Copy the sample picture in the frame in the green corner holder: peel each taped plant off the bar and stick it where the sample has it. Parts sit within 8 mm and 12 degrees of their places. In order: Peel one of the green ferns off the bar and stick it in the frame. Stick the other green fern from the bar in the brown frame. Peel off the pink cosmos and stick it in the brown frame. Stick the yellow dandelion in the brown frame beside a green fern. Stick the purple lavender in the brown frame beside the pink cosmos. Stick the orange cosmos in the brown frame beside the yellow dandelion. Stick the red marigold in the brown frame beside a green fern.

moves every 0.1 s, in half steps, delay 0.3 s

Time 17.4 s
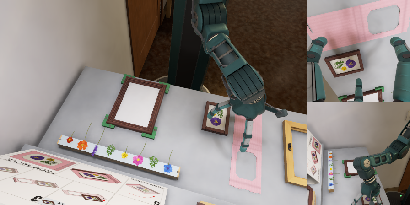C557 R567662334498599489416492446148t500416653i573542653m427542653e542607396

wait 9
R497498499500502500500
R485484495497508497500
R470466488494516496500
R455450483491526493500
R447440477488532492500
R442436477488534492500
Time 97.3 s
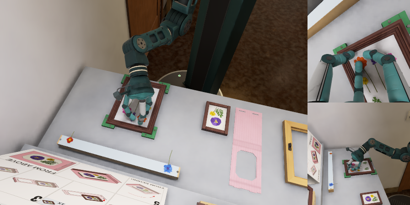C557 R487671347495589455471542586029t500477653i519511653m480512653e524642439

R426478482491520492500m504498499
R412492477488524492500
R406498477488526492500
R405498479488526492500
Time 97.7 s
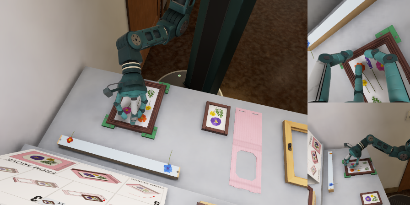C557 R477666344494587452481546586034t500476653i521512653m476514654e519639435

R406498477488526492500
R408498479488528492500
R408498479488528492500
R409498477490526494500
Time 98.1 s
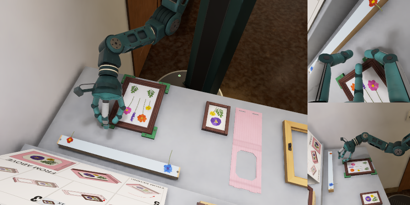C557 R454665338489583445503555583032t500476653i521512653m478513653e509633430

R421498482491522495500
R441500486493518496500
R467500493496510499500
hold
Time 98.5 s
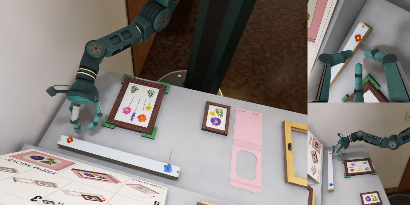C557 R435665334484580442521561577032t500476653i521512653m478513653e499623425

hold
hold
R501508496t500504500i497498500m503498500
R499514492t500506500i495497500m505497500
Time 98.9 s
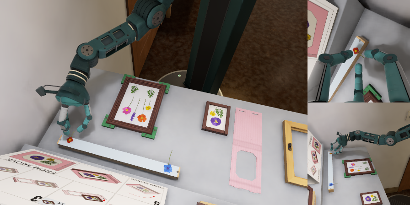C557 R433665333482579441523561575032t500476653i521512653m478513653e496620423

R498516490t500506500m505497500
R498518493t500505500i495497500m506497500
R498518493t500503499i496498498m504498498
R500516494t500506497i492495496m508495496
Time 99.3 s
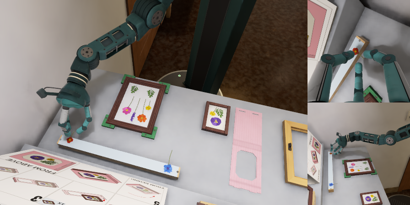C557 R432668332482579441523561576021t500482653i516509653m483510653e495618422

R500508497t500501500i499499500m502499500
R500504500
hold
R500500500
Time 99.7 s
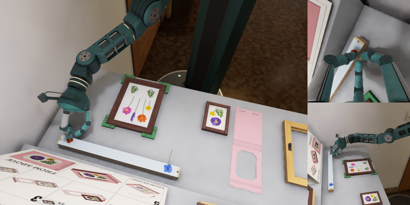C557 R432670331482579441523561575009t500487651i511506651m489506651e493614420

hold
Rt500503500i498499500m502499500
hold
Rm502499500
Rt500502500i497499500m503498499
Rt500502499i497498499m503498499
Rt500503499m503498499
Ri497498499m503498499
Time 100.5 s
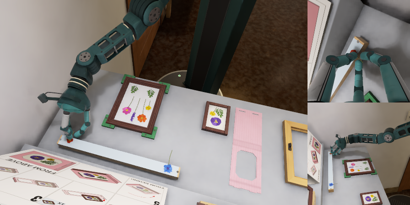C557 R432670331482579441523561575008t500488653i510506652m490506652e493614419

Ri497498499m503498499
Rt500500499m504498498
Rt500499500i496498498
Rm504498498
Rt500499501
Ri496498498
R500498500
R498492499
R498484499t500501499
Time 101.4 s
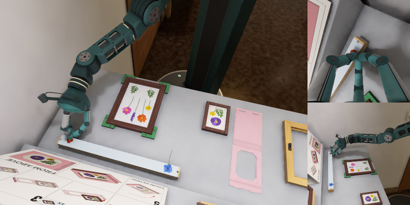C557 R432670331482579441523561575004t500487653i507504652m492504652e493614419

R500478497
R500478500500502500500
R501478498
R501480498
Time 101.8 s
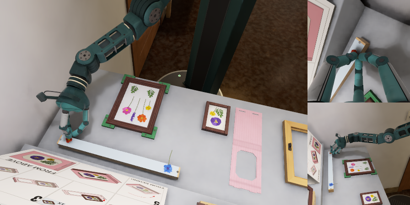C557 R432668330482579441523561576003t500488652i507504651m492504652e494616420

R500488500
R500496500
hold
hold
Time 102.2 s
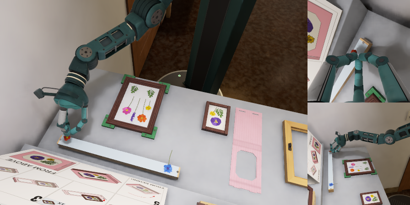C557 R432664330481579441524561575003t500488652i507504651m492504652e495617421

R518500516501498498500
R541500535504498498500
R561502555507500498500
R572500564508500497500
R576502568511500496500
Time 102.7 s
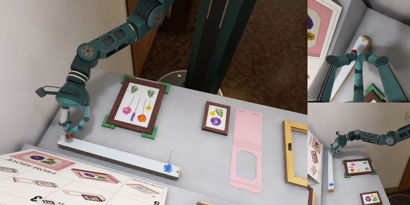C557 R436664334483580442523560576003t500488652i507504651m492504652e499624425

R576502568511500496500
R578502569511500496500
R578502569510500495500
R578504569510500495500
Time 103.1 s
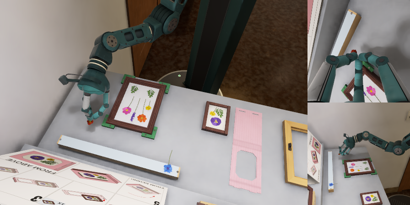C557 R454664350484585449525553581003t500488652i507504651m492504652e513637436

R576504568511498496500
R577502566511498496500
R577502566511498496500
R576504568511500496500
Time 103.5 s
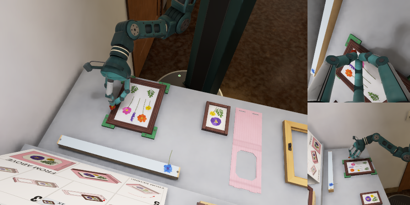C557 R469665364486588455526548584003t500488652i507504651m492504652e527645448

R572506564510500498500
R552516544507498498500
R527526523
R510530506503498497500
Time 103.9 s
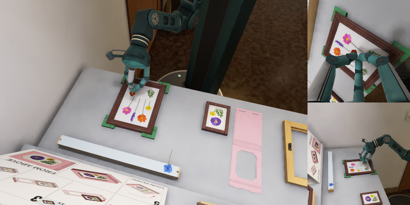C557 R486665378487591461527541587003t500488652i507504651m492504652e539648459

R503530500
R498524499
R500518500
R500508500
